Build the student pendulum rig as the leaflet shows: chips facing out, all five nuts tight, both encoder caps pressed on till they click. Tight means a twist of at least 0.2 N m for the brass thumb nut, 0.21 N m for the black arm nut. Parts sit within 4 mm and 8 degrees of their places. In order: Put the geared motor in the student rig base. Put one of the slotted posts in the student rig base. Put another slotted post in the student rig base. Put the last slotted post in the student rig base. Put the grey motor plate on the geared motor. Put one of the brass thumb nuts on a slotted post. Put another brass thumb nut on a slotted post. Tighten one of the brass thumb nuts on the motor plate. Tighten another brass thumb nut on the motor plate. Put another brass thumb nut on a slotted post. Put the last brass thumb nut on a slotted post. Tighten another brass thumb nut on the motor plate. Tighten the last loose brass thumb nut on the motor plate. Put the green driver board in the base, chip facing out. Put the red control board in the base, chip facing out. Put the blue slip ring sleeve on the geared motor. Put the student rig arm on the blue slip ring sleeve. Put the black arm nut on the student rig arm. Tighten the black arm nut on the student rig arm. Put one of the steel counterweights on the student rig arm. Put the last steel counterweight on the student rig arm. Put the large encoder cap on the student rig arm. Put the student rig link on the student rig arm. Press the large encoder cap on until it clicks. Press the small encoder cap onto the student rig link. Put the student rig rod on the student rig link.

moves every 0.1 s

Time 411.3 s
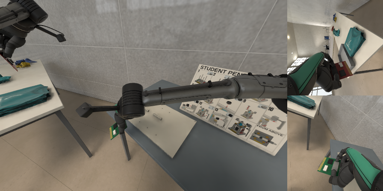C535 R473580311485599495465500594016t517525607i517567608m506544567r490542560l479540554e574521280 L367517343449569449578512438016t517475607i517433608m506455563r490457556l478458551e397514273 E506521

L489495501
hold
L500500500t500497498i501505498
Lt499499499i500504499m500500501r500500501l501501501
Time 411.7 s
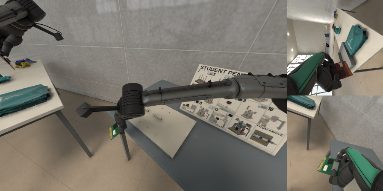C535 R473580311485599495465499594016t517525607i517567608m506544567r490542560l479540554e574521280 L365517343450569448580512441016t517475607i517433608m506455563r490457556l478458551e399513275 E506521

Lm500500503r500501503l501501502
Lm500501503l501501503 B500498494
L500500500500499500500m500501503r500501503 B500494485
B499490474
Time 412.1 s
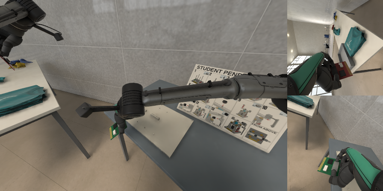C535 R474580311485599495465500594016t517525607i517567608m506544567r490542560l479540554e574521281 L365517343451570447580512441015t517475607i517433609m506456567r490458559l479459554e398513274 E506521

B499486463
B498482453
L502498499 B498479444
B497476436
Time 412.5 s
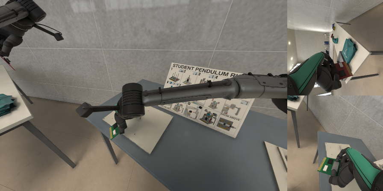C535 R474580311485599495465500594016t517525607i517567608m506544567r490542560l479540554e571521282 L365517343451569447580512441015t517475607i517433609m506456567r490458560l479459554e396513273 E506521

B497474430
B496472425
B496471421
B496469419
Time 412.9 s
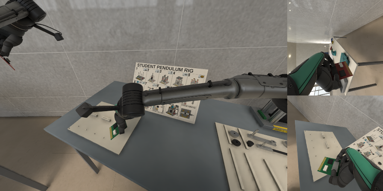C535 R473580311485599495465500594016t517525607i517567608m506544567r490542560l479540554e570521283 L365517343451569447580512441015t517475607i517433609m506456567r490458560l479459554e395513272 E506521

B497469418
B497470419
B496471422
B496473427
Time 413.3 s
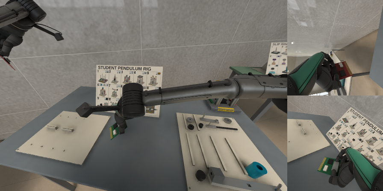C535 R473580311485599495465500594016t517525607i517567608m506544567r490542560l479540554e570521282 L365517343451569447580512441015t517475607i517433609m506456567r490458560l479459554e395513272 E506521

B497475433
B498478441
B498481449
B499484458
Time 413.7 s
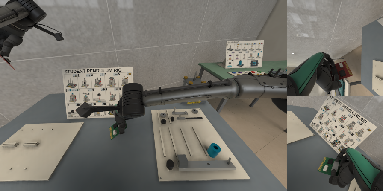C535 R473580311484599495465500594016t517525607i517567608m506544567r490542560l479540554e572521281 L365517343451569447580512441015t517475607i517433609m506456567r490458560l479459554e396513273 E506521

B499488469
B500493480
B500497490
Lt500498499i501504498 B502498493
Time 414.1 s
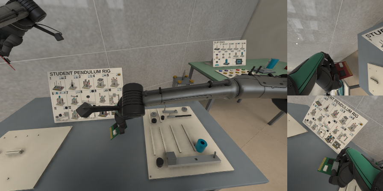C535 R473580311485599495465499594016t517525607i517567608m506544567r490542560l479540554e574521280 L365517343451569447580512441015t517475607i517433609m506456567r490458560l479459554e399513275 E506521

Lr500500499 B504497487
Lm500500499 B508494476
B512492464
Lt500499499m500500501r500500501 B516490454
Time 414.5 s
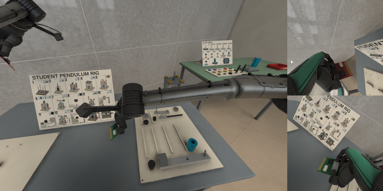C535 R473580311485599495465499594016t517525607i517567608m506544567r490542560l479540554e572521281 L365517343451570448580512441015t517475607i517433608m506456566r490458559l479459554e397513273 E506521

Ll500501501 B519488445
B521485437
B523484430
B524482425
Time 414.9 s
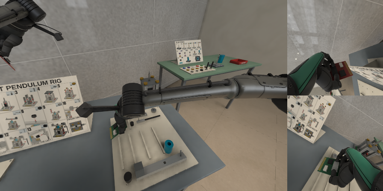C535 R473580311485599495465499594016t517525607i517567608m506544567r490542560l479540554e571521281 L365517343451569447580512441016t517476607i518433608m506456568r490458560l478460555e396513271 E506521

B526481421
B526481419
B526481419
B526481420
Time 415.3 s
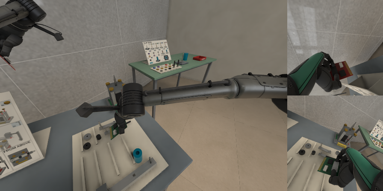C535 R474580311485599495465500594016t517525607i517567608m506544567r490542560l479540554e571521281 L365517343451569447580512441016t517476607i518433608m506456568r490458560l478460555e396513270 E506521

B526482422
B524483427
Lt499498499 B522484433
Lt499497498m500500499r500500499l501499499 B520486440
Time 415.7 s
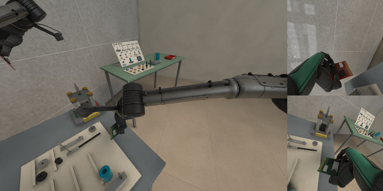C535 R473580311485599495465500594016t517525607i517567608m506544567r490542560l479540554e571521281 L365517343451569447580512441016t517476607i518433608m506456568r490458560l478460555e396513271 E506521

Lm500500498 B517488448
Lt500496498i501505498r500499498l500499498 B514491458
Lt500497498m500499498 B510493469
Lr500499498 B507496480
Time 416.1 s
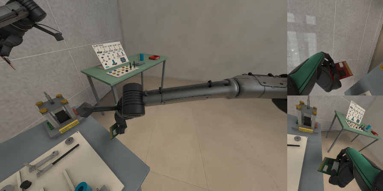C535 R473580311485599495465500594016t517525607i517567608m506544567r490542560l479540554e573521280 L365517343451569447580512441016t517475607i518433608m506456565r490458558l478459553e398513273 E506521

Li500505498 B503498491
Lm500500499
Lt500499499i500504499
Lm500500501r500501501l501500501
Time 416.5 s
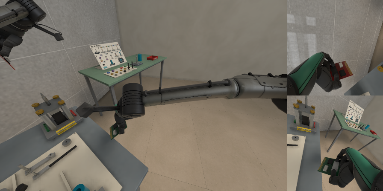C535 R473580311485599495465499594016t517525607i517567608m506544567r490542560l479540554e574521281 L365517343451569447580512441016t517475607i517433608m506455564r490457557l478459552e399513275 E506521

Lm500501502r500501502
Lm500501503l500501502
hold
hold
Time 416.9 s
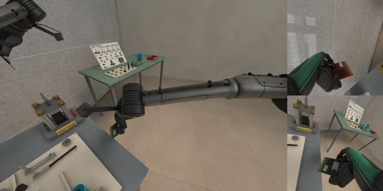C535 R473580311485599495465499594016t517525607i517567608m506544567r490542560l479540554e574521280 L365517343451569447580512441015t517475607i517433608m506456567r490458559l478460554e399513275 E506521

R495505506 L509505504
R489511513 L519512509
R484517519 L528518515e513500511
R480520523500501501500 L533522518e517497511
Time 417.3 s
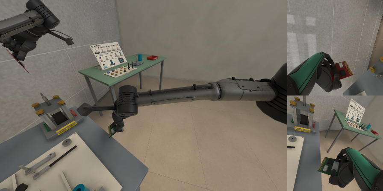C535 R468585317485599494465500594016t517525607i517567608m506544567r490542560l479540554e570524282 L374523348451569447580512441015t517475607i517433608m506456568r490458559l478460554e402514277 E506521

R479522524t500502499i500496499 L535527518501501499500e516501512
R479520524 L533533517i501504498r500500501l501500500e514509513
R482517521500500501500t500503499i501495498m500500499r500500499l500501499 L527539514t499498499r499500500e511513512
R486513516m500500498r500500498 L521543511m500500499l500500499
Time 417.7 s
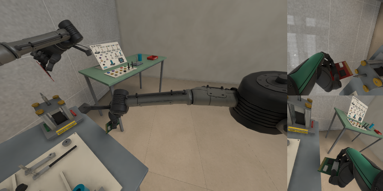C535 R460593327484599494466501594016t517525607i517567608m506544567r490542559l478541554e559530284 L386538354451570448580512441015t517475607i517433608m506456568r490458560l479460554e408516283 E506521

R493508509t500504498i501494497m500500497r500501497l500501498 L516547508r500500499
R498502503m500500497 L512548506t499499499
Rt500502498i500496498m500500499 L509549504l501500500
Rt500501499i500497499m500500501r500499501l501500501 L508550504t500499499m500500501r500500501l501500501
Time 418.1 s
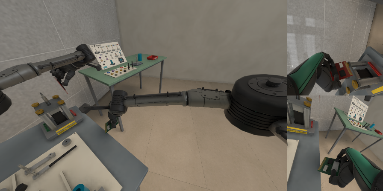C535 R459594328484598494466500594016t517525607i517567608m506544564r490543557l478541552e557532285 L391559357451570448579512441016t517475607i518433608m506456567r490458559l479460554e409525286 E506521

Rm500500503r500499502l501499502 L507550504i500503499e504518504
Rr500499502 L505549503
Rr500500502 L498546501
L490542499
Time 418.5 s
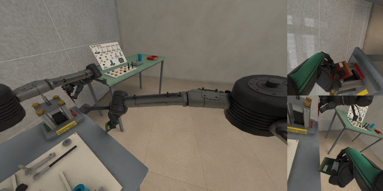C535 R459595328484598494466500594016t517525607i517567608m506544567r490542560l479540554e557532285 L392580358451570448579512440016t517476607i517433608m506456568r490458560l479460555e410534287 E506521

L482529497t500498499i501504499
Rm500499501l500500501 L479517495t500497498m500500499r500500499l500499499
L486507496i501505498m500499498
Li500504498r500500498
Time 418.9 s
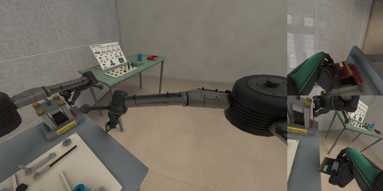C535 R459595328484598494466500594016t517525607i517567608m506544568r490542560l478540555e557532285 L385587357451570448579512440016t517475607i518433608m506456566r490458559l478459554e407538286 E506521

Lt499499499m501500500r500500499
Lm500500501r500500501
Ll500501501
Li501503499m500500501
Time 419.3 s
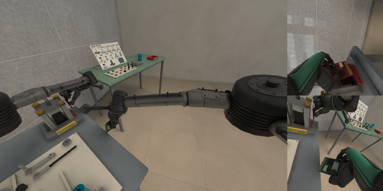C535 R459595328484598494466500594016t517525607i517567608m506544568r490542560l478540555e557532285 L385586357451570449579512440016t517475607i517433608m506456567r490458560l478460554e407538286 E506521

L499500499
L498503499498500501500
L497505499497499501500
L497505499496499501500
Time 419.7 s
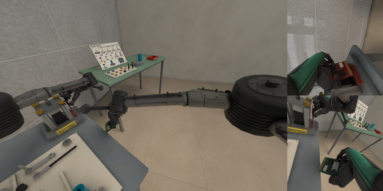C535 R459595328484598494466500594016t517525607i517567608m506544568r490542560l478540555e557532285 L384588356451568446580511441016t517475607i518433608m507456567r490458560l478460554e408539286 E506521

L498505499497500501500
L499505499
L501504499499500501500
L504502498499500502500
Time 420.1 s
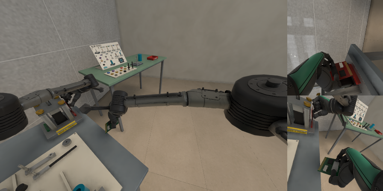C535 R459595328484598494466500594016t517525607i517567608m506544568r490542560l478540555e557532285 L384590356450566444580510440016t516475607i518433608m507456567r490458560l478460554e409540287 E506521

L505501497498500502500
L505500497497500502500
L505500497497500502500
L505499497497500502500
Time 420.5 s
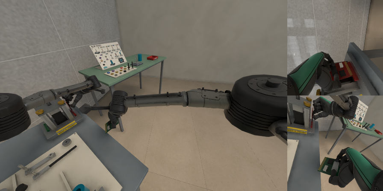C535 R459595328484598494466500594016t517525607i517567608m506544568r490542560l478540555e557532285 L386590355447562442579511440016t517475607i518433608m507456567r490458560l478460554e411541287 E506521

L505499496498500502500
L505500496498500502500
L505500496
L506500498
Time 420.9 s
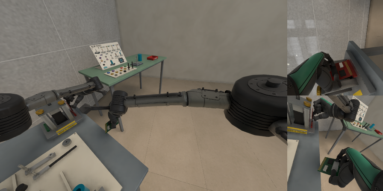C535 R459595328484598494466500594016t517525607i517567608m506544568r490542560l478540555e557532285 L388590353446559440579511439016t517475607i518433608m507456567r490458560l478460554e411541288 E506521

L503500498500499498500
L500501499500499495500
L497501499499500494500
L497501500498500494500e498495499
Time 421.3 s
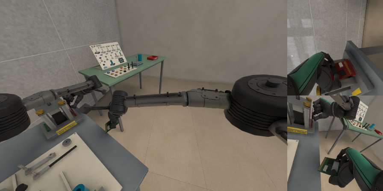C535 R459595328484598494466500594016t517525607i517567608m506544568r490542560l478540555e557532285 L388591353450562439580505440016t517475607i518433608m507456567r490458560l478460554e410541287 E506521

L497501501498500494500
L498501502498500495500
L498501501498500497500t501499499m500500501
hold
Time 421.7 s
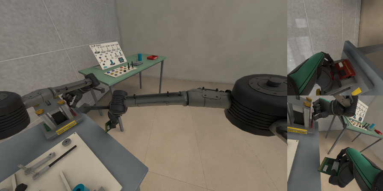C535 R459594328484598494466500594016t517525607i517567608m506544568r490542560l478540555e557532284 L388591353454563437580499440016t517475606i518433608m507456568r490458560l478460554e411539287 E506521

L500499500
L500499500
hold
L500500500
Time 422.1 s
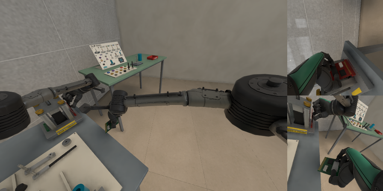C535 R459594328484598494466500594016t517525607i517567608m506544568r490542560l478540555e557532285 L388591353454563437580499440016t518475606i518433608m507456568r490458560l478460554e411540288 E506521

L499502499
L499504499
L499505500
L499503500
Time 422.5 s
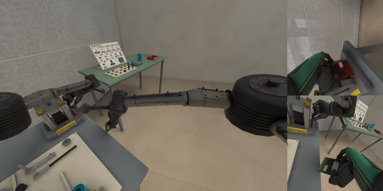C535 R459594328484598494466500594016t517525607i517567608m506544568r490542560l478540555e557532285 L387593353454563437580499440016t518475606i518433608m507456568r490458560l478460554e411540288 E506521

hold
hold
R508496502501502496500 Lt500499500i500502500
R517492504502503492500 Lt500500501i500500501
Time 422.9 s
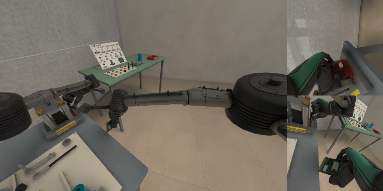C535 R461593329487599495467500595016t517525607i517567608m506544568r490542560l478540555e557531284 L387593353454563437580499440016t518475607i518433608m507456568r490458560l478460554e411540288 E506521

R526488506504504489500e504482498 Lt500501500i500499500
R532487507505504487500e506479497 L501499500t500502500i500498500
R536485509505505485500e507479496 L507494503t500503500i500497500
R538485509505505484500e505480496 L516488504500501499500t500504500i500497500
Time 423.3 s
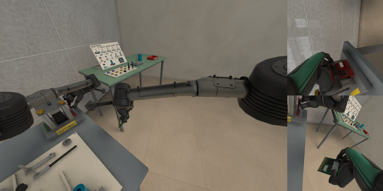C535 R476588333506600503474499596016t517525607i517567608m506544568r490542560l478540555e560523283 L389592354454563437580499440020t518478607i518430608m507456568r490458560l478460555e412540288 E506521

R538485509505506483500t500502499i501496499l501500499e504480495 L528482498500502498500t499504500i499495500m500500503r500500502l500500502
R539486509505506483500t500503498i501495498m500501499r500500499e504482495 L535480490500504497500i499496499m500501504r500502503l501501503
R538485508506505484500m500501498r500500498l500501498e504483495 L532483486500509494500m500501504r500502503
R537486508506505484500t500504498m500500497r500501497e503484495 L525491486500513490500m500500503r500501503l501501502
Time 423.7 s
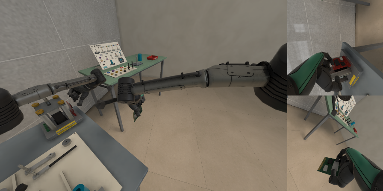C535 R493582337529595510481496598016t518525607i517567608m506544566r490542559l478541553e562516281 L402585351452566442573494432025t517481607i517426607m507457573r490460563l479461557e409536286 E506521

R537485510505506483500i501494498m500500497l500501498 L521494488500515488500l500500502
R538486510505506483500r500501498 L520496489499515488500r500500502
R538486510505506484500m500501498 L519496490499515489500
R538486509505505484500t499503499i500495498 L519496489500515489500r500500501l500500501
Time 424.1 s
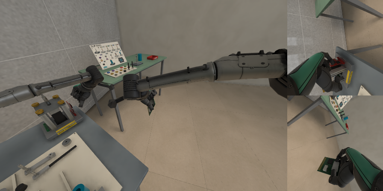C535 R510576341551585513488492599016t518525607i517567608m506545563r490543557l478542552e563510279 L410583346452574453554483418025t517481607i517426607m507456574r490460565l479461559e399534280 E506521

R537486509505505484500e501488495 L519496489500515488500
R534487508505505485500i501495498m500500501e499488495 L519496489500515488500
R528489507505504487500t500502498r500500501e500493497 L518496489500515488500
R522493505504503490500i501496498m500499502r500499501l500500501e503501500 L518497489500515489500
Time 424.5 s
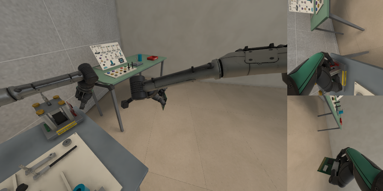C535 R524571345568572514493487599016t517525607i518567608m506545564r490543557l478542552e564507278 L419583343456582463531475408025t517481607i517426607m507456574r490460566l479461560e392534274 E506521

R513495503502502495500t500501499m500499502 L519496490500516489500
Rm500499502r500499502l501499502 L519496490499516488500
R500499500t499501499m500500502 L518496489499515488500
Ri500497499m500500502r500500502l501499502 L517496489500515489500
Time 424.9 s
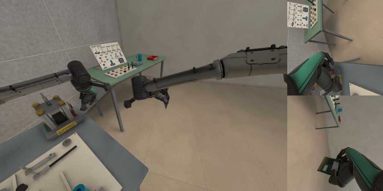C535 R526570345570570514494487599016t517525607i518567608m506544566r490542559l479541554e565507278 L427582339463588472505472404025t517481607i517426607m507456574r490460566l479461560e387534268 E506521

L518496490500515489500
L518496490500515488500
L518496490500515488500
L518496490500515489500
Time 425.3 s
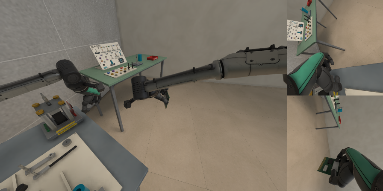C535 R526570345570570514494487599016t517525607i517567608m506544567r490542560l479540555e565507278 L435580335472594480479473406025t517481607i517426607m507456574r490460566l479461560e383535262 E506521

L518497490500515489500
L517497490500516488500
L517496490500516488500
L517496490499515489500
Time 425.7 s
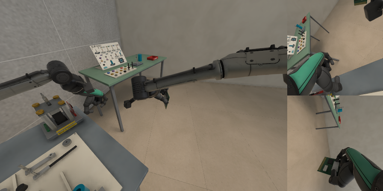C535 R526570345570570514494487599016t517525607i517567608m506544567r490542560l479540555e565507278 L443579331484598485453479414025t517481607i517426607m507456574r490460566l479461560e380536258 E506521

L518497490499515489500
L518497491500515488500
L517497490500515488500
L517497490500515489500
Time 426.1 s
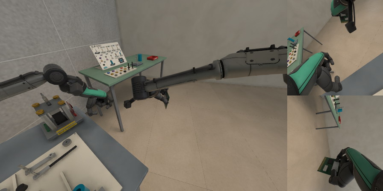C535 R526570345570570514494487599016t517525607i517567608m506544567r490542560l479540555e565507278 L451578327497599486433488427025t517481607i517426607m507456574r490460566l479461560e379536255 E506521

L517497491500515489500
L517498492500514489500
L514498493500512491500
L510498494499509493500
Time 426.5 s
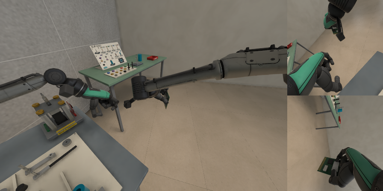C535 R526570345570570514494487599016t517525607i517567608m506544567r490542560l479540555e565507278 L458577323508599486419498441025t517481607i517426607m507456574r490460566l479461560e379538254 E506521

L506498496499505496500
L502499499500502498500
hold
L500500500
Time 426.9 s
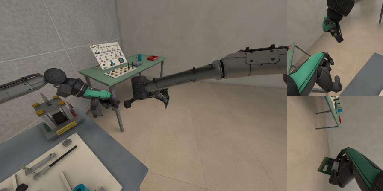C535 R526570345570570514494487599016t517525607i517567608m506544567r490542560l479540555e565507278 L459577323511598485417501444025t517481607i517426607m507456574r490460566l479461560e379538255 E506521

hold
hold
L500500499
R501500500
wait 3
B499500503
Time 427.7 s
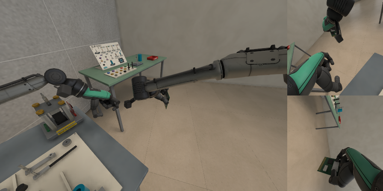C535 R527570345570570514493487599016t517525607i517567608m506544567r490542560l479540555e565507278 L459577323511598485417501444025t517481607i517426607m507456574r490460566l479461560e379538255 E506521

B497500514
B494500530
B492500546
B489501558
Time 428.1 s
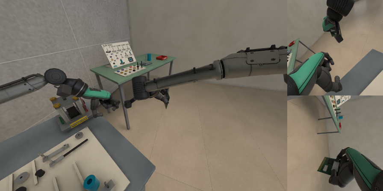C535 R526570345570570514494487599016t517525607i517567608m506544567r490542560l479540555e567507277 L459577323511598485417500444025t517481607i517426607m507456574r490460566l479461560e380538258 E506521

B487501566
B486500570
B487500571
B488500568
